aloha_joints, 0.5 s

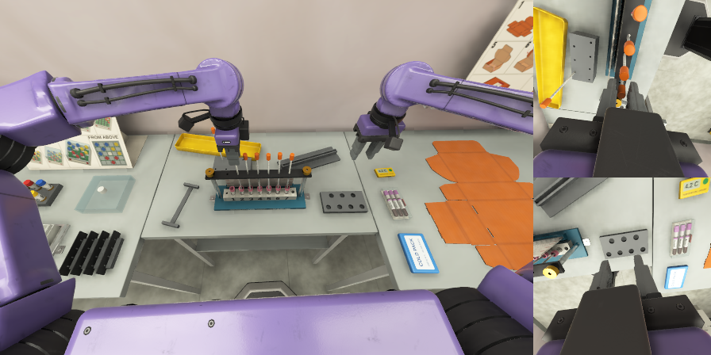R joints 140 57 41 108 -39 -95 66, 478 -297 222, 0 0 -100, 0 -100 0, 37. L joints 118 29 73 101 -36 -101 6, 468 68 240, 0 1 -100, -100 3 0, 20. Torso joints 805. Base. Head -3 56. Camera 121 -4 649, 56 -3 -83, -5 -100 0
[2.052, 0.505, 1.275, 1.760, -0.633, -1.760, 0.112, 0.21, 2.448, 0.992, 0.720, 1.889, -0.678, -1.654, 1.158, 0.39, 0.805, 0.000, 0.000, 0.000, -0.048, 0.979]

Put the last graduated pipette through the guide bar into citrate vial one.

[2.087, 0.502, 1.299, 1.723, -0.564, -1.826, 0.117, 0.21, 2.449, 0.992, 0.720, 1.889, -0.677, -1.655, 1.159, 0.39, 0.805, 0.000, 0.000, 0.000, -0.047, 0.978]
